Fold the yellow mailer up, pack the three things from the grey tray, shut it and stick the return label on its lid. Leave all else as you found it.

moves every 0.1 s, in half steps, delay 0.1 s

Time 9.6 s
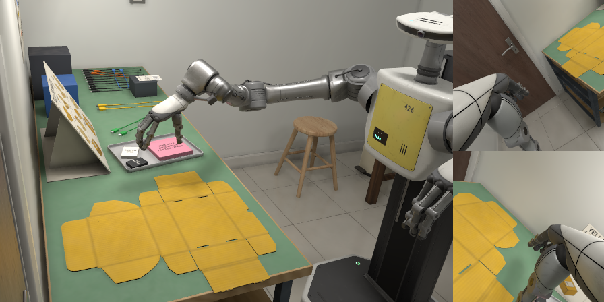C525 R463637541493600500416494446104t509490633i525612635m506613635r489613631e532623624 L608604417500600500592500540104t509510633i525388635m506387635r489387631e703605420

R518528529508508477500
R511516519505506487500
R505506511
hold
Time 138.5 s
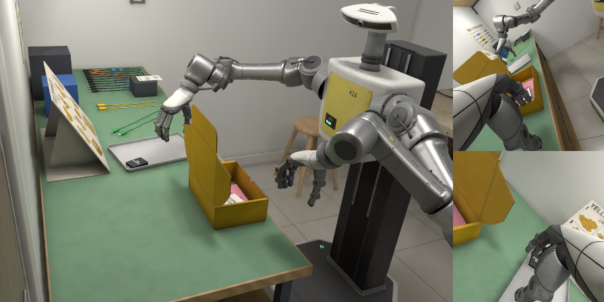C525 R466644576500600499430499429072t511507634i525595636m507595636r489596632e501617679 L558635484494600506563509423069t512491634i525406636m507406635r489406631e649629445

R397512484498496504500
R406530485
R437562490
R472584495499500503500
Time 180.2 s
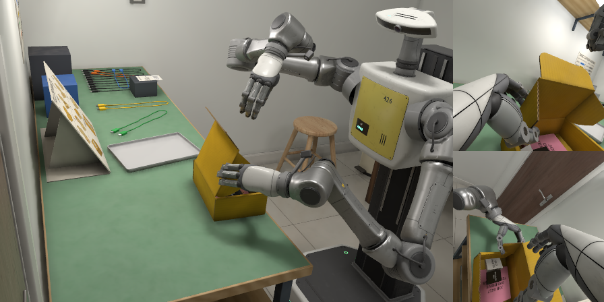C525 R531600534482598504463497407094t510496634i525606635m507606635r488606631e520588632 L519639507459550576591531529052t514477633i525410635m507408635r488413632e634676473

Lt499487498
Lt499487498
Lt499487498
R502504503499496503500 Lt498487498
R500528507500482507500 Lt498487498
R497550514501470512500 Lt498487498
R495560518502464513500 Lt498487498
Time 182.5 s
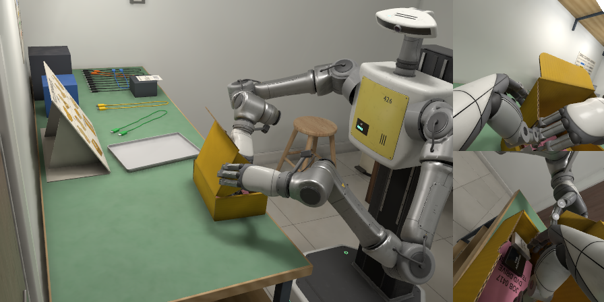C525 R516657530462592489523497403093t510496634i525606635m507606635r488607631e524628645 L519639507459550576591531529052t514477633i525410635m507409635r489413631e634676473

Lt497487498
Lt497487498
Lt497487498
Lt496487498
Lt496487498
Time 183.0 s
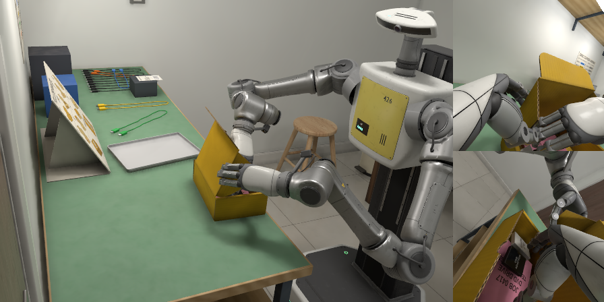C525 R516657530462592489522498402093t510496634i525606635m507606635r488607631e524628645 L519639507459550576591531529052t514477633i525410635m507409635r489413631e634676473

Lt496487498
Lt496487498
Lt496487498
Lt496487498
R502506499 Lt496487498
R502518496 Lt496487498
R502522496 Lt496487498
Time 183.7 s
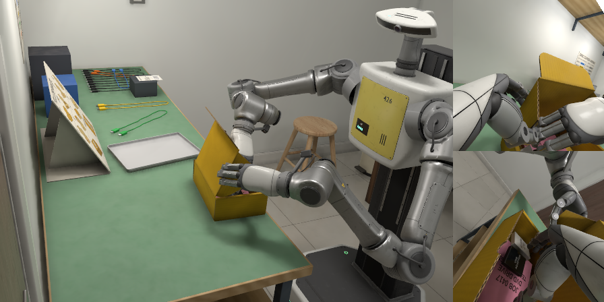C525 R516657530462592489522498402093t510496634i525606635m507606635r488607631e524629645 L519639507459550576591531529052t514477633i525410635m507409635r489413631e634676473

R502518499 Lt496487498
R498508508 Lt496487498
R495502521 Lt496487498
R492498527 Lt496487498i499514499
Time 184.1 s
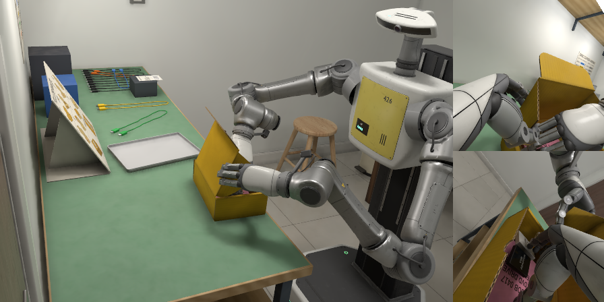C525 R516661530463592489522498402094t510496634i525606635m507606635r488607631e525631645 L519639507459550576591531529052t514477633i525410635m507409635r489413631e634676473

R491500528 Lt496487498
R491500528 Lt495487498
R491498528i501498501 Lt495487498
R493496522 Lt495487498
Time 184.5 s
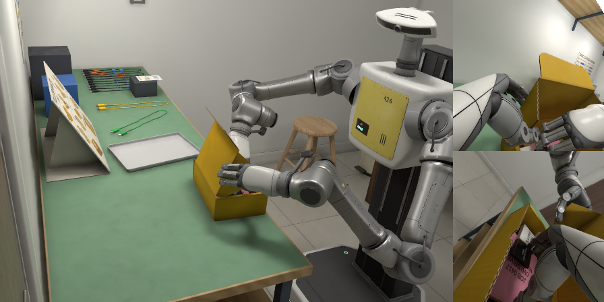C525 R514661535462592489522497402094t510496634i524607635m507606635r488607631e525630651 L519639507459550576591531529052t514477633i526410635m507409635r489413631e634676473

R498492508 Lt495487498
R505480504i500501500 Lt495487498
R511466505 Lt495487498
R511470505 Lt495487498
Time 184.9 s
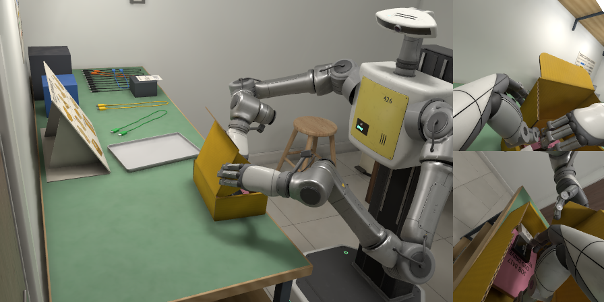C525 R513660538462592489522497402093t510496634i525606636m507606635r488607631e525629653 L519639507459550576591531529052t514478633i526410635m507409635r489413631e634676473

Lt495487498
R503496501 Lt495487498
Lt495487498
Rm500499501r500499500 Lt495487498
R504502495502510496500t501503500i500497500m500495500r500496500 Lt495487497
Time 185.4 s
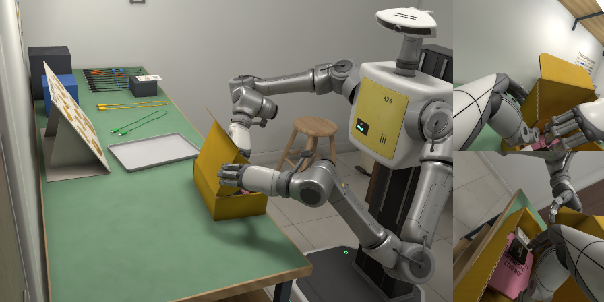C525 R514656538462592489522498402094t510496634i525606636m507606635r488607631e525627653 L519639507459550576591531529052t514478633i526410635m507409635r489413631e634676473

R505508489503524491500t501504500i500496500r500495500 Lt495487497
R507512485504534488500t501504500m500495500r500495500 Lt495487498
R509510484503536486500t501504500i500497500e499514464 Lt494488498m499508498r501502500
R509508484501536487500i500497500r500498500 Lt494488498
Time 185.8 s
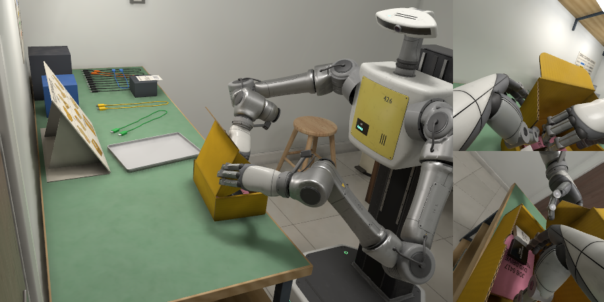C525 R515658537467594496507499400086t510500634i525603636m507601635r488602631e525629649 L519639507459550576591531529051t514477633i526410635m507409635r489413631e634676473

R510504486500536486500t500504500i500499500m500499500 Lt494487498
R511504488498536487500t500499500i500501500 Lt494487498m500507499
R509500489498536487500t500499500i500499500 Lt494487498
R509500489496536488500t500499500 Lt494487498
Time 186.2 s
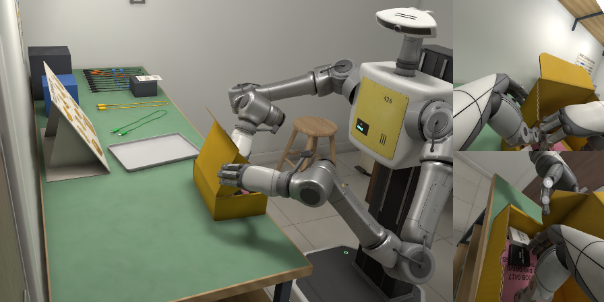C525 R517659534477597504481499402080t511504634i525601636m507599635r488600631e525632642 L519639507459550576591531528052t514478633i526410635m507409635r489414631e634676473

R508500487496538488500 Lt494487498
R506502488495538489500 Lt494487498
R505500489495536489500 Lt494487498
R503500491493536490500 Lt494487498
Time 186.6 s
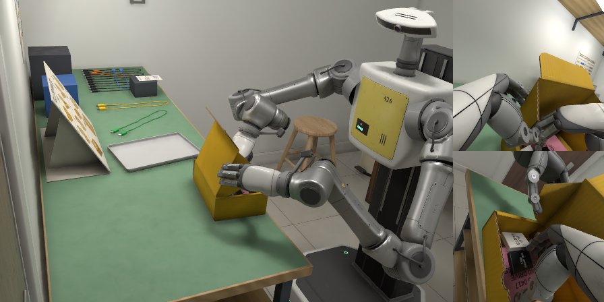C525 R519660531488599506455500411081t511503634i525600636m507599635r488600631e526636635 L519639507459550576591531528052t514478633i526410635m507409635r490414631e634676473

R502502489492536489500 Lt494487498
R500504490490536490500 Lt494487498
R499502491490536492500 Lt494487498r500502500
R498504494490536492500 Lt494487498
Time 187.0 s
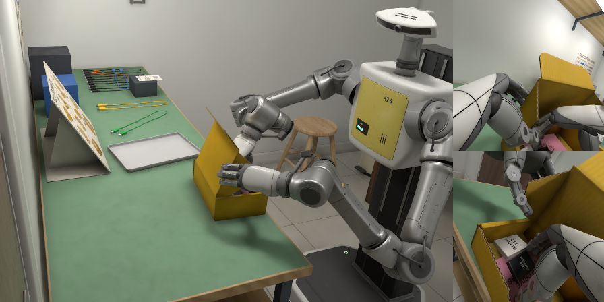C525 R519661529498600502433500426080t511503634i525599636m507599635r488600631e528640630 L519639507459550576591531528052t514478633i526410635m507409635r490414631e634676473

R498506494490536492500 Lt494487498
R498508494489536495500 Lt494487498
R497508492488536496500 Lt495487498
R495510489491532497500e512516479 Lt495487498
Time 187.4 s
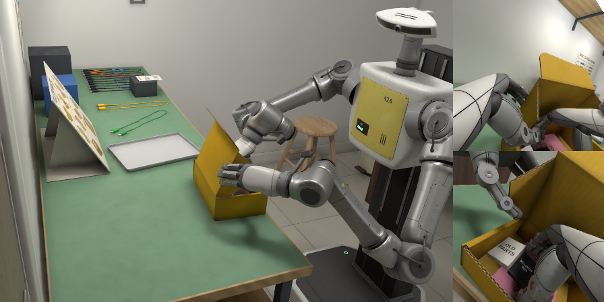C525 R519662527503600494416499446080t511503634i525599636m507599635r488600631e531646626 L519639507459550576591531528052t514478633i526411635m507409635r489414631e634676473

R493510483493526500500 Lt495487498
R499506474496514501500 Lt495487498
R507502468498506501500 Lt495487498
R512498465m500501500 Lt495487498
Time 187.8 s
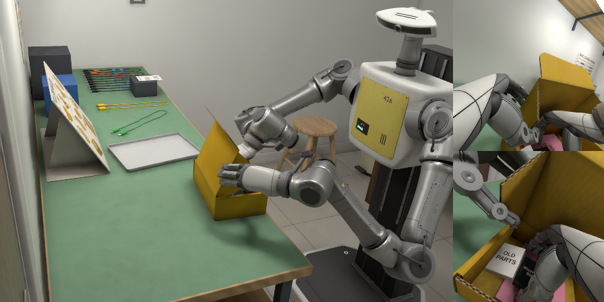C525 R517664522503599488407498462080t511503634i525599636m507598635r488600631e534648621 L519639507459550576591531528052t514478633i526411635m507409635r489414631e634676473

R514498464 Lt495487498
R511498473 Lt495487498
Lt495487498
Rm500502500 Lt495487498
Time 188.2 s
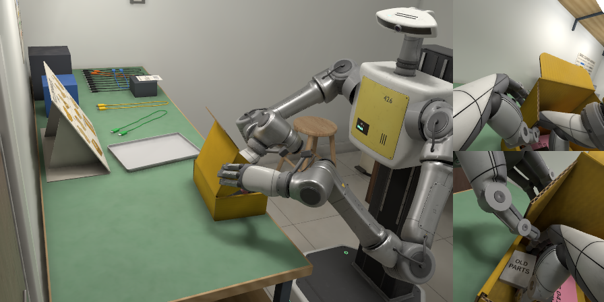C525 R520664515502599488407497463080t511503634i525599636m506598636r488600631e535648613 L519639507459550576591531528052t514478633i526411635m507409635r489414631e634676473

Lt495487498
Ri500501500m500501500r500499500 Lt495487498
Rt501503500i500498500m500496500r500496500 Lt495487498
Rt501507500i500494500m500492500r500492500 Lt495487498
R501496502t502510500i500491500m500489500r500490500 Lt495487498
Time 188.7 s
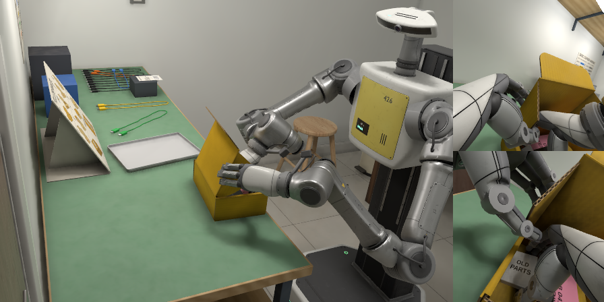C525 R520664515502599488407497463077t511504634i525598636m507596636r489597631e535648613 L519639507459550576591531528052t514478633i526411635m507409635r489414631e634676473

Rt502511500i500490499m500489499r500489500 Lt495487498
Rt500499500i500490500m500500499r500495500 Lt495486498
Rt500505500i500501500m500498499 Lt495486498
Rt501514499i499500500m500496499 Lt495486498
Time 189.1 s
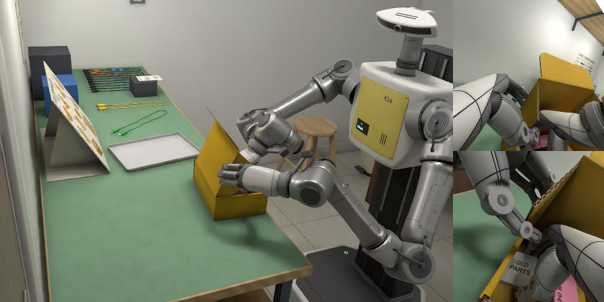C525 R520664515502599488407497463066t512508634i525587636m506591636r489587631e535648613 L519639507459550576591531528052t514478633i526411635m507409635r489414631e634676473

Rt501522498i499497500m500493499 Lt495486498
Rt501520499i499493500m500492499 Lt495486498
Rt501520498i500490499m500486498r500499500 Lt495486498
Rt501520498m500484498r500496500 Lt495486498
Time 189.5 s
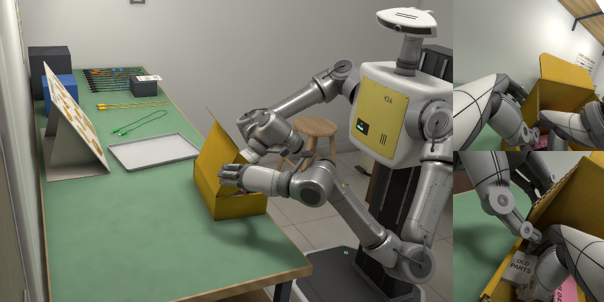C525 R520664515502599488407497463061t512513634i525587636m506594636r489587631e535648613 L519639507459550576591531528052t514478633i526411635m507409635r489414631e634676473

Rt500519497 Lt495486497
R501500502t500520497 Lt495486497
Rt500521497 Lt495486497
Rt500521498 Lt495487498
Rt500521498 Lt495487498
Rt500521498 Lt495488498
R498498508503500501500t500522497 Lt495487498m500507498
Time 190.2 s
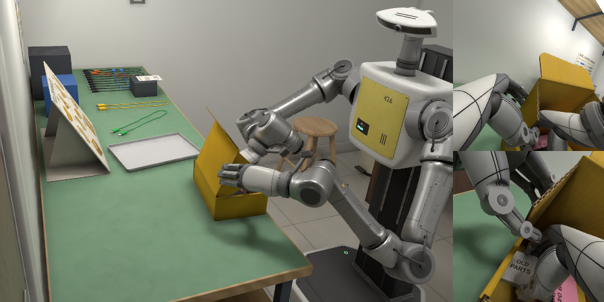C525 R520664515502599488407497463061t512512634i525586635m507592636r489586632e535648613 L519639507459550576591531528052t514477633i526411635m507409635r489414631e634676473

R495496518506500501500t500522497 Lt495487498
R494498523508500502500t500522497 Lt495487498
R494498523508500502500t500522497 Lt495487498
R493500522508500504500t500522497 Lt495487498
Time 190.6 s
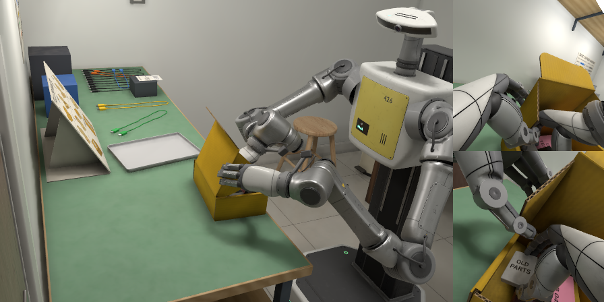C525 R519664518501600492407497463061t512512634i525586635m507592636r489586632e534647614 L519639507459550576591531528052t514478633i526411635m507409635r489414631e634676473

R493500522508500504500t500521497 Lt495487498
R493500522508500502500t500521497r500497500 Lt496487498
R493502522508502502500t500521497e492490510 Lt496487498
R495502518t500521497 Lt496487498
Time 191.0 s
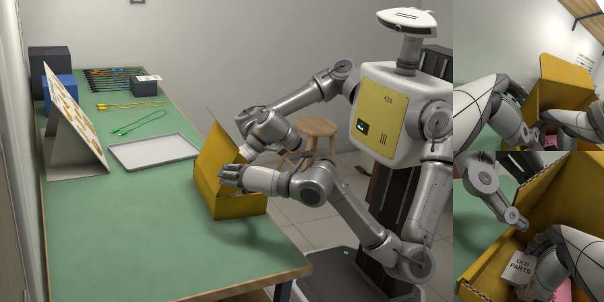C525 R517664522498600497407497462061t512512634i525586635m507592636r489582631e533646616 L519639507459550576591531528052t514478633i526411635m507409635r489414631e634676473

R500502510503500501500t500521497r500501500 Lt496487498
R501502504t500520497 Lt496487498
Rt500520497 Lt496487498
Rt499520497r500499500 Lt496487498
R501494502492500496500t499520497 Lt496487498
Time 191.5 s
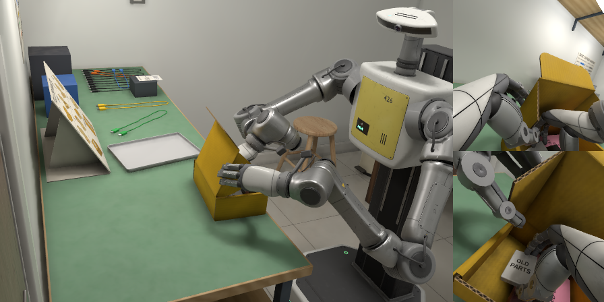C525 R517664524498600498407497463061t512513634i526586635m507593636r489583631e532645618 L519639507459550576591531528052t514478633i526411635m507409635r489414631e634676473

R501486502479500490500t499520497 Lt496487498i499514499
R501482504469500487500t499520497r500501500 Lt496487498
R499488506466500487500t499521497 Lt496487498
R497496507466500487500t499521497 Lt496487498
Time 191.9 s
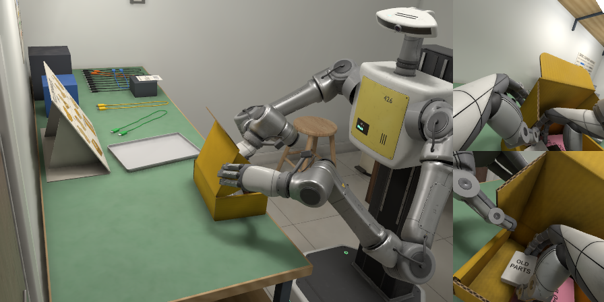C525 R517662524503599486407498463061t512512634i525586635m507592636r488581631e533648622 L519639507459550576591531528052t514478633i526411636m507409635r489414631e634676473

R495502511466500487500t499521498m499487498 Lt496487498
R493502517477500492500t499521497m499486497r500499500 Lt496487498
R493500525488500496500t499521497 Lt496487498
R492500527t499521497e499502530 Lt496487498
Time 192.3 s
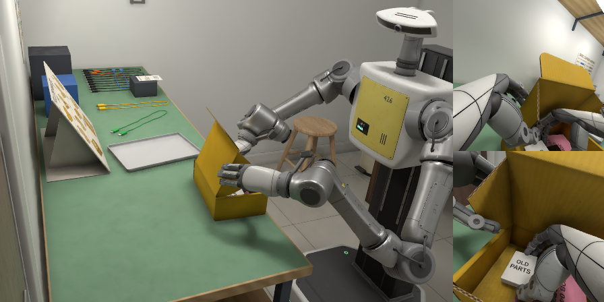C525 R516662525511593466407498463061t512512634i525586635m506592636r488582631e537656631 L519639507459550576591531528052t514478633i526411636m507409635r489414631e634676473

R492500530t499521497r501500500 Lt496487498
R493502522t499521497 Lt496487498
R498506511t499521498 Lt496487498
Rt499521498 Lt496487498
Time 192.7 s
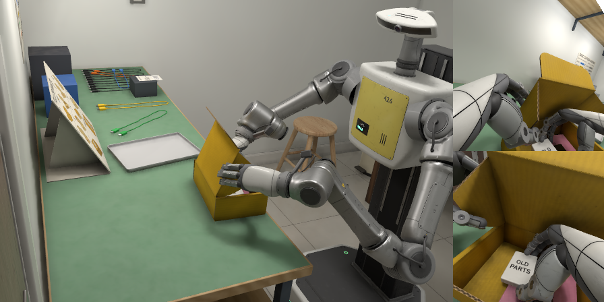C525 R515661530511592464407497463060t512512634i525585635m507592636r488582631e537657637 L519639507459550576591531528052t514478633i526411636m507409635r489414631e634676473

Rt499521498 Lt496487498
Rt499521497 Lt496487498
Rt499521497i499494500 Lt496487498
R501498502500500500500t499521497 Lt496487498
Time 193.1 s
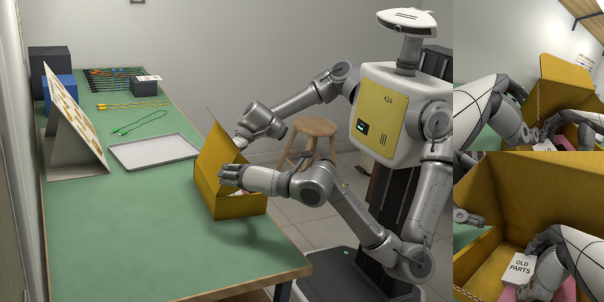C525 R515662530511593464407497463060t512512634i525585635m507592636r489582631e537657637 L519639507459550576591531528052t514478633i526411636m507409635r489414631e634676473

Rt498521497 Lt496487498m499507499
Rt498521497 Lt497487498
Rt498521497 Lt497487498
Rt498521497 Lt497487498
Rt499511499i500497499m500493499 Lt497487498
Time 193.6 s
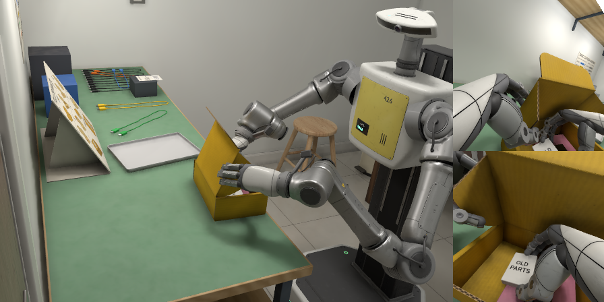C525 R515662530511593464407497463060t512512634i525585636m507592636r488582631e537657637 L519639507459550576591531528052t514478633i526411636m507409635r489414631e634676473

Rt500499500i501500500m500499500r501500500 Lt497487498
Ri500501500m500501500r500501500 Lt497487498
Lt497487498
Rt500501500i499502500m500501500r500502500 Lt497487498
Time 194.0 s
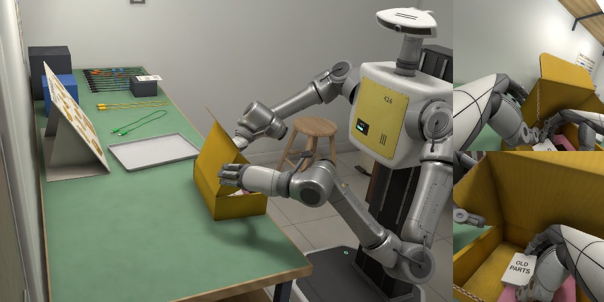C525 R515662530511593464407497463064t512510634i525586636m507593636r489582631e537657637 L519639507459550576591531528052t514478633i526411636m507409635r489414631e634676473

Rt500499500i500502500m500501500r500502500 Lt497487498
Rt499496500i500506500m500505500r500506500 Lt497487498
Rt499492500i500511500m500510499r500513500 Lt497487498
Rt499494500m499511499r500514500 Lt497487498
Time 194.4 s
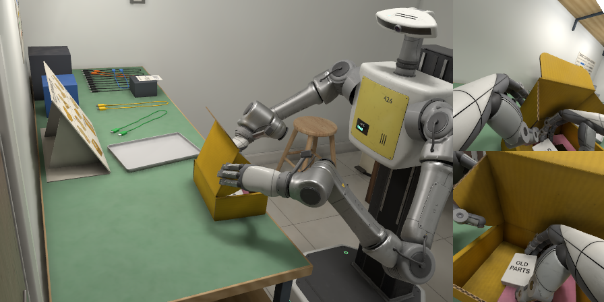C525 R515662530511593464407497463069t512508634i525590636m507595636r489586631e537657637 L519639507459550576591531528052t514478633i526411636m507409635r489414632e634676473

Rt500498500m499509499r500509500 Lt497487498i499514498
Rm499507499 Lt497487498
Lt497487498
Lt497487498
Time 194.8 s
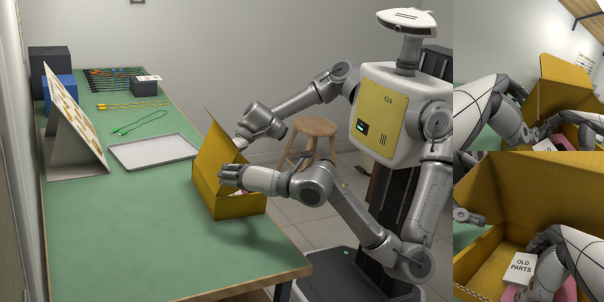C525 R515662530512593464407497463080t511504634i525598636m506603635r489598631e537657637 L519639507459550576591531529052t514477633i526410635m507409635r489414631e634676473

Rm500503499 Lt497487498
Rm500502499 Lt497487498
Lt497487498
Rm500502499 Lt497487498
R498492501501500502500t500503500i500497500m500498500r500497500 Lt497487498
R500486500507502503500t501504500i500496500m500495500 Lt497487498
R506482501512494504500m500495500r500497500 Lt497487498
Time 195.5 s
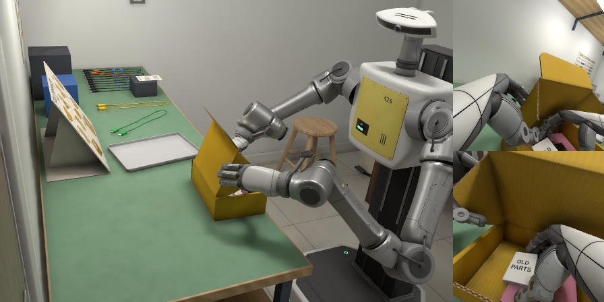C525 R515662530512593464407497463079t511505634i525597636m506602635r489597631e537657637 L519639507459550576591531529052t514477633i526410635m507409635r489414631e634676473

R513482501516482506500m500495500 Lt497487498
R514484503520472508500t500503500i500498500m500499500 Lt497487498
R515488504521466510500t500508500i500495500m500498500 Lt497487499m500507499
R513490505517466510500t500499500i500500499m500498500 Lt497487499
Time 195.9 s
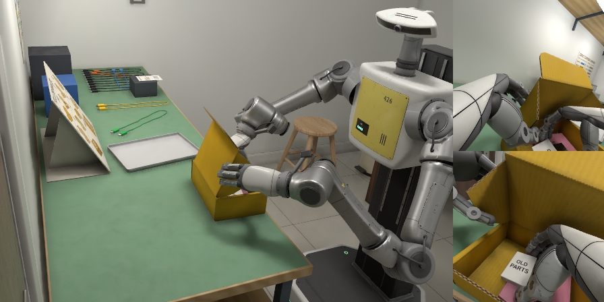C525 R516659530511596476412498453070t512508634i525594636m506595635r489595631e533651635 L519639507459550576591531529051t514477633i526410635m507409635r489414631e634676473

R512490504515464511500t500498500i500502500 Lt497487498
R512488504512464511500i500503500 Lt497486498
R511488505512464511500 Lt497486498
R511488505511466512500 Lt497487498
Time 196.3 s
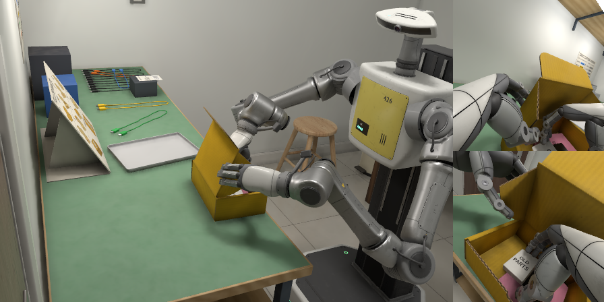C525 R519658531507599490427499432069t512509634i525594635m506594635r489595631e530644636 L519639507459550576591531529051t514477634i526410635m507409635r490414631e634676473

R511486505511466512500 Lt497487498
R513482508512466514500 Lt497491498i498515498m500508499r499503500
R516476509510464515500 Lt497498500i498510499m499504501
R521470512509466516500 Lt497502501i498507500m499503501
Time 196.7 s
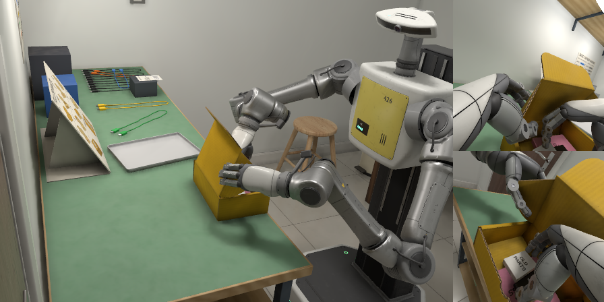C525 R521655533499600499446499416069t512509634i525594635m506594635r489595631e527637637 L519639507459550576591531528035t516467632i526417635m507416634r489416631e634676473

R523462516509466516500 Lt497505501i499505500m499501501r500501500
R528456527507466517500 Lt497505501i499504500r500501500
R532450543506466515500 Lt498504500i499503500m501500500
R532452568504470509500 Lt498502500m500499500
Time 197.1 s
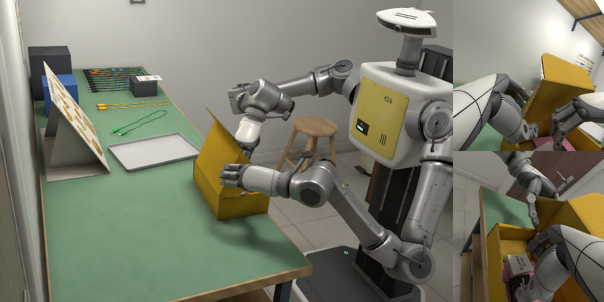C525 R525648536486599504469499405069t512509634i525594635m506594635r489595631e524630640 L519639507459550576591531528039t515472633i526417635m506416635r489418631e634676473

R523458589502476506500 Lt499502500i499502500
R503470603502484503500
R480484609503490501500 Lm500501500
R466492609501494497500 Lt500501500
